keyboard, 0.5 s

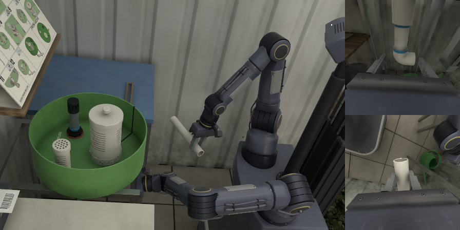R 238 1039 1085, -19 98 -9, -85 -21 -48, 31. L -87 1156 930, -97 23 -1, -1 1 100, 84. Base. Camera 1749, 8 63 77, 99 -13 0

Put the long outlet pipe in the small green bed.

R> a11 f24 s49 k6 q7 j6 x13 L> d90 r68 s36 k1 e9 l5
